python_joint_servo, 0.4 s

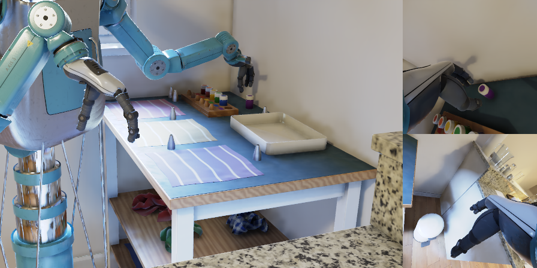R joints 24 31 -8 143 29 -115 31, 401 -250 214, 0 0 -100, 100 0 0, 96, tips 15 -12 123, 21 106 124, 4 106 125. L joints 17 37 44 71 -9 -67 36, 332 783 89, 2 17 -99, -13 -98 -17, 45, tips 15 -17 125, 21 -77 126, 4 -77 126. Torso joints 336. Base. Camera 928 -1029 508, -37 88 -31, 92 40 2
right.servo_j([0.426, 0.534, -0.136, 2.487, 0.498, -2.000, 0.548])
right.gripper.move(0.096)
right.move_thumb(0.015, -0.012, 0.123)
right.move_index(0.021, 0.106, 0.124)
right.move_middle(0.004, 0.106, 0.125)
left.servo_j([0.300, 0.647, 0.768, 1.243, -0.157, -1.161, 0.626])
left.gripper.move(0.045)
left.move_thumb(0.015, -0.017, 0.125)
left.move_index(0.021, -0.077, 0.126)
left.move_middle(0.004, -0.077, 0.126)
torso.move(0.336)
base.move(0.000, 0.000, 0.000)

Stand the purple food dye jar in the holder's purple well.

right.servo_j([0.426, 0.534, -0.135, 2.488, 0.499, -2.000, 0.549])
left.servo_j([0.426, 0.664, 0.689, 1.014, -0.321, -1.049, 0.802])
